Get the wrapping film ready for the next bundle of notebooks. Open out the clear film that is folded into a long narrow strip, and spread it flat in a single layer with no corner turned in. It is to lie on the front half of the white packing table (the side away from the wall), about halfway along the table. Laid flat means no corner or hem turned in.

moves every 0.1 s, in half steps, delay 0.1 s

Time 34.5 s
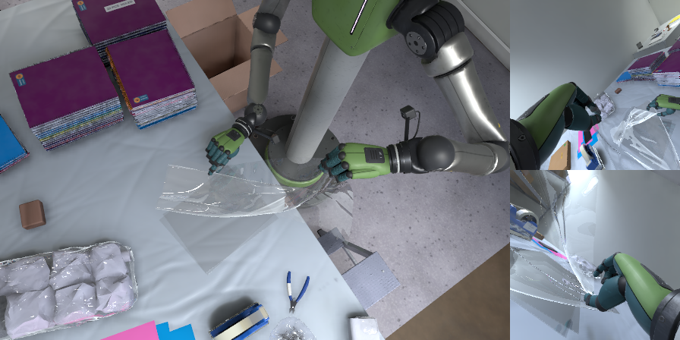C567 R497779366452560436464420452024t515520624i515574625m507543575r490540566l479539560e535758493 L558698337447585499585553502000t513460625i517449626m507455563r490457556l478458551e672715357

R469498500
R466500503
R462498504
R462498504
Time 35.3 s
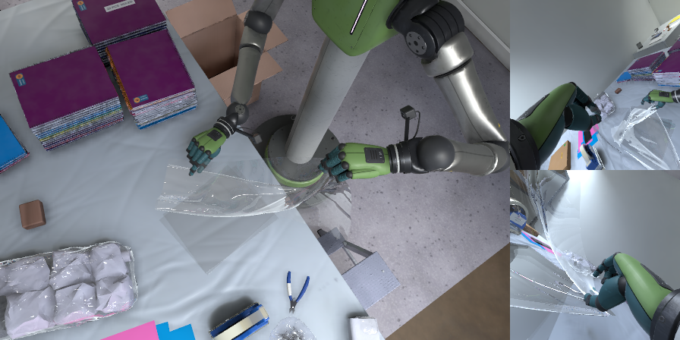C567 R482778366452560436464420452024t515520624i515574625m507543575r490540566l479539560e527756492 L558698337447585499585553502000t513460625i517449626m507455563r490457556l478458551e672715357

R465498507
R463498508e472490505
R463498510
R467498509
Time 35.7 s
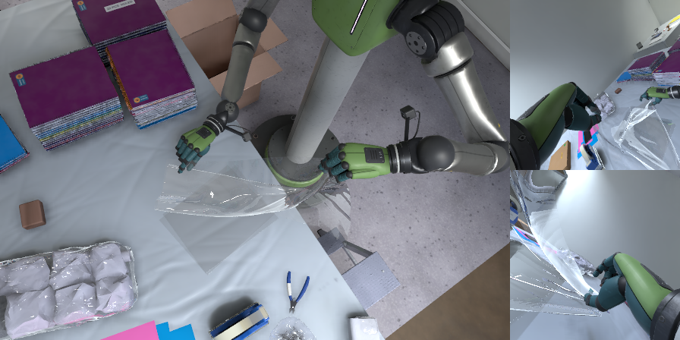C567 R475778367452560436464420452024t515520624i515574625m507543575r490540566l479539560e522754493 L558698337447585499585553502000t513460625i517449626m507455563r490457556l478458551e672715357

R475500507
R482500503t500503500i500497500
R488502503498500501500t500505500i500495500
R491504504
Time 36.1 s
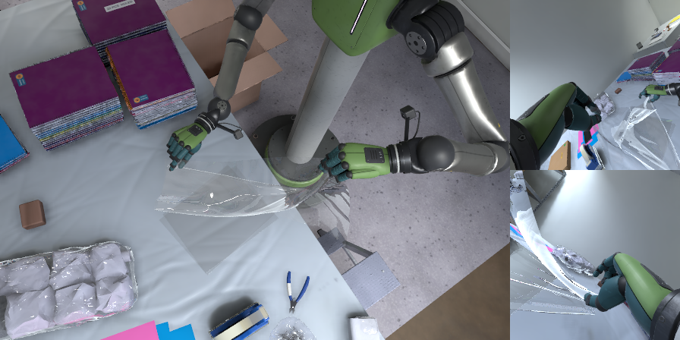C567 R469778368453560436464420451023t515520624i515574625m507543575r490540566l479539560e519753493 L558698337447585499585553502000t513460625i517449626m507455563r490457556l478458551e672715357

R493506506t500505500i500495500
R493504506t500504500i500495500
R493504506t500504500i500495500
R493506506t500504500i500495500
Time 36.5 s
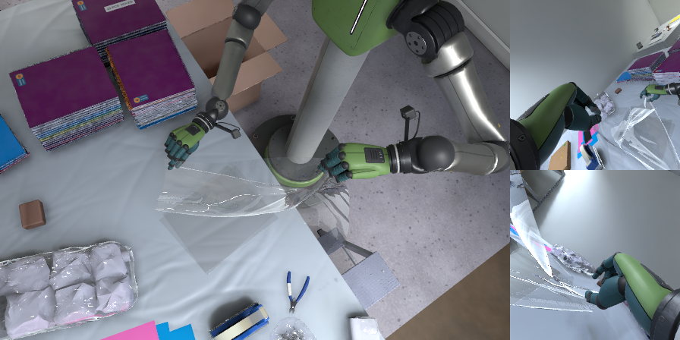C567 R467779369452560436464420452014t515526624i515568625m507543575r490540566l479539560e518752494 L558698337447585499585553502000t513460625i517449626m507455563r490457556l478458551e672715357

R495506505t499504500i500495500
R497506503t499504500i500495500
R499506502t500504500i501495500
R501506504t500505500i501495500
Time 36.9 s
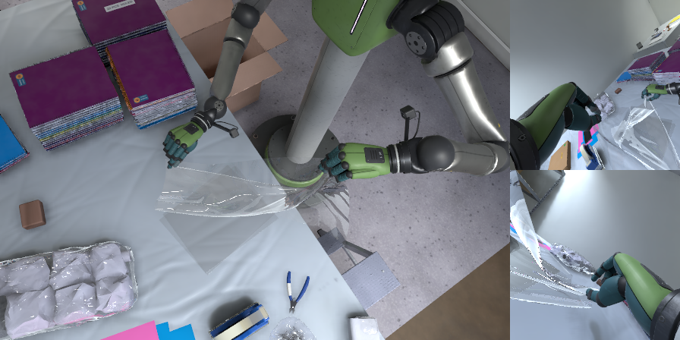C567 R466780370452560436464420452007t515531625i515562626m507543575r490540566l479539560e517752494 L558698337447585499585553502000t513460625i517449626m507455563r490457556l478458551e672715357

R503504503t500505500i500495500
R503504503t500505500i500495500
R503506503t500505500i500495500
R503506503t500505500i501494500
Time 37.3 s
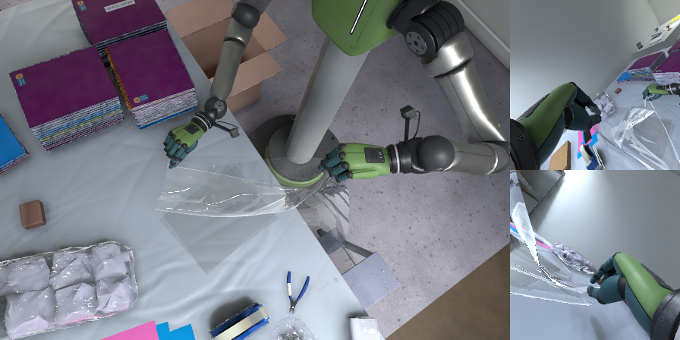C567 R466781371452560436464420452000t515536625i516556626m507543575r490540566l479539560e517752495 L558698337447585499585553502000t513460625i517449626m507455563r490457556l478458551e672715357

Rt500505500i501494499
Rt500506500i501494498
Rt500508499
Rt500507499i500498499
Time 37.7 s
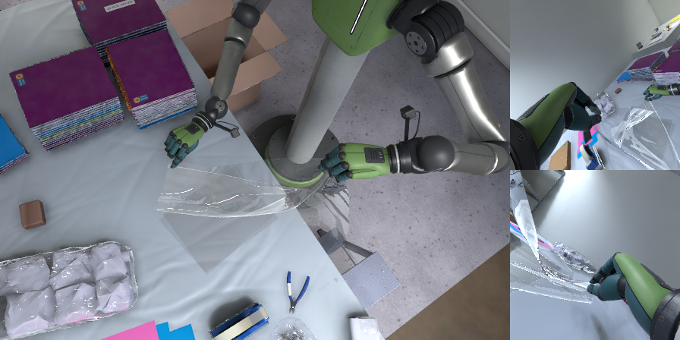C567 R467782372452560436464420452000t515539626i517552626m507543575r490540566l479539560e517752495 L558698337447585499585553502000t513460625i517449626m507455563r490457556l478458551e672715357

Rt501507497i501493498m500500499r500500499l500500499
Rt501511495i502488496m500500497r500500497l500500497
Rt501512495i502486495l501500497
Rm500500497r500500497
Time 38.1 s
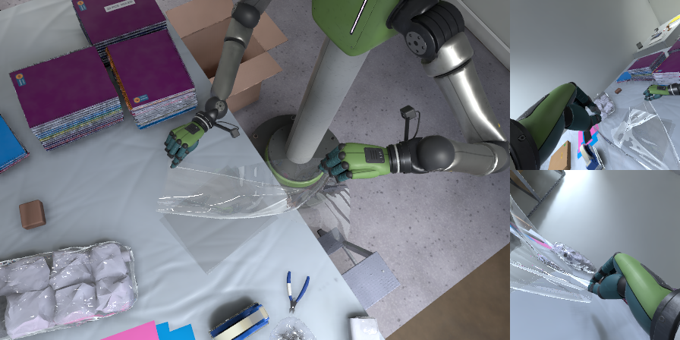C567 R467782372452560436464420452000t515540625i516552626m507543574r490540565l479539559e517752495 L558698337447585499585553502000t513460625i517449626m507455563r490457556l478458551e672715357

Rm500500497r500500497l501501497
Rm500500497
Rm500500497r500500497
Rm500500497r500500497l500500498
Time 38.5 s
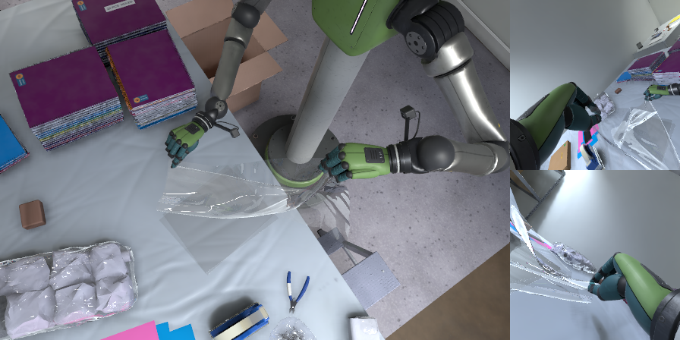C567 R467782372452560436464420452000t515540625i517551626m507543570r491540561l479540555e517752495 L558698337447585499585553502000t513460625i517449626m507455563r490457556l478458551e672715357

Rm500500497l500500498
Rm500500497r500501497l500500498
Rm500500497l500501498
R501496502i502489496r499501498
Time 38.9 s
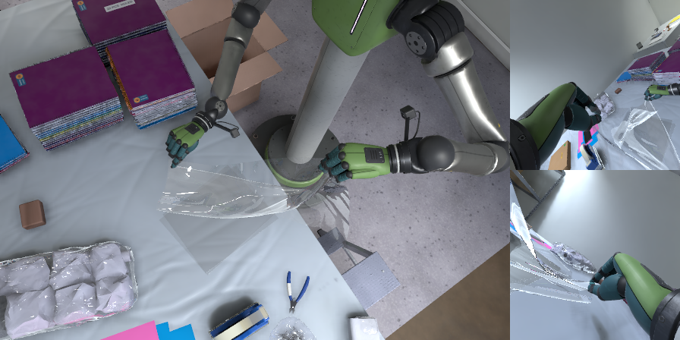C567 R467782372452560436464420452000t515540625i517551626m507543566r491540558l479540553e517752495 L558698337447585499585553502000t513460625i517449626m507455563r490457556l478458551e672715357

R499484504500502500500t501512496m500501498r499501499 L499496496
R498466509498506501500l500501499 L498490492
R497442513497510503500m500501499r500502499e517510516 L498486486
R495424520497514505500e515510519 L497482482
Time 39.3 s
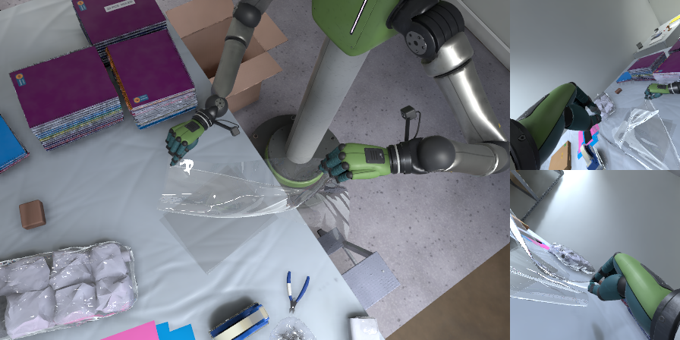C567 R466778373451559436463420453000t515540625i517552626m507544563r490541557l479541551e519753496 L558697336447585499585553502000t513460625i517449626m507455563r490457556l478458551e672714356

R493410522497516505500i502490496e509506518 L495478481499502502500
R494404524497518505500 L495476481
R494404524497518505500 L495478481
R494402524495518505500t501511496 L494478479501500502500
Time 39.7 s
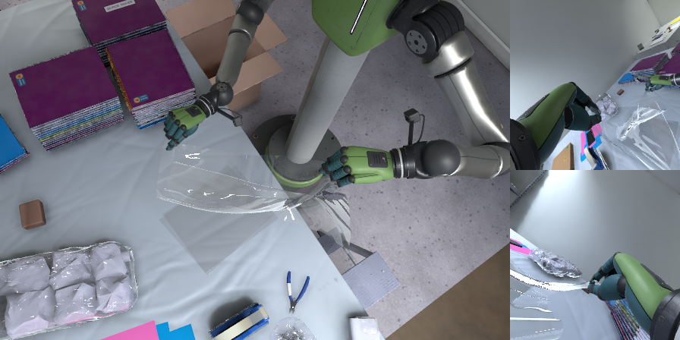C567 R465759377442556441461417459000t515540625i517552626m507545563r490543556l478542551e521754500 L557692333446584499584554501000t513460625i517449626m507455563r490457556l478458551e671711353

R492402525495516505500 L496478478
R492402523495516505500 L496476478
R493404522497518503500 L492478477499502502500i501510497
R491402521497516503500 L487478473499502504500
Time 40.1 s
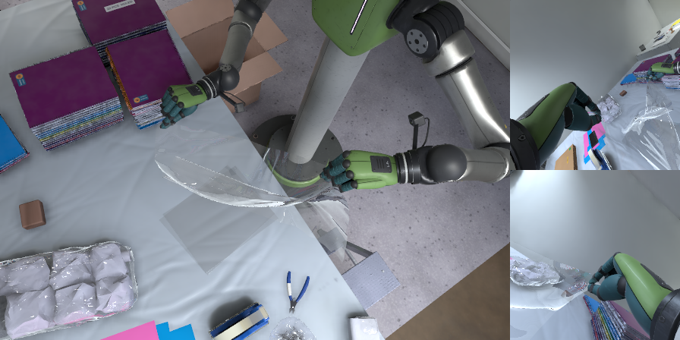C567 R463738383433552447459415467000t515540625i517552626m507545563r490543556l478542551e519754500 L556687328445584499584555501000t513460625i517449625m507455563r490457556l478458551e670706350

R489404521497514505500e461476483 L479480466500500506500
R485404521497514505500e450470482 L470482458500500506500e492450477
R482402519497514505500 L463482452500500508500e489440474
R484402517499512504500 L461482446501500510500e483446474
